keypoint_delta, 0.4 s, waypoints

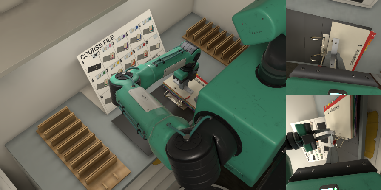R 228 1115 827, -61 50 61, 35 86 -36, 0. L 181 1155 937, 0 100 -1, 72 1 70, 17. Base. Camera 2086, 0 79 61, 100 0 0

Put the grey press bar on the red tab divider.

R500500500498496502501504498 L498512498488500489511500512 B501500500
